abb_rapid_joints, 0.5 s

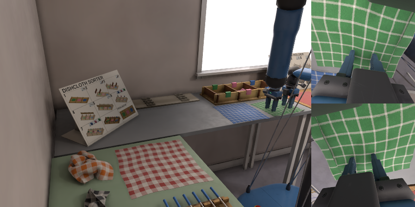R joints -4 -16 103 0 -87 -86, 330 -195 15, 0 0 -100, 100 1 0, 41. L joints -48 3 84 0 -87 -42, 330 -57 13, 0 0 -100, -100 -1 0, 43. Torso joints 787. Base. Camera -765 1124 629, 87 -32 -38, -34 -94 0
T_ROB_R: MoveAbsJ [-4.5,-16.0,102.9,0.1,-86.9,-86.4], vmax, fine, tool0;
T_ROB_R: g_MoveTo 41.0;
T_ROB_L: MoveAbsJ [-47.6,2.8,84.2,-0.1,-87.0,-41.8], vmax, fine, tool0;
T_ROB_L: g_MoveTo 42.6;
Set_torso [787.0];
Set_base [0.0,0.0,0.0];

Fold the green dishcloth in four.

T_ROB_R: MoveAbsJ [-4.4,-15.8,102.3,0.1,-86.5,-86.5], vmax, fine, tool0;
T_ROB_R: g_MoveTo 37.0;
T_ROB_L: MoveAbsJ [-47.4,2.9,83.4,0.2,-86.2,-42.0], vmax, fine, tool0;
T_ROB_L: g_MoveTo 36.6;
Set_base [0.0,-0.2,0.0];
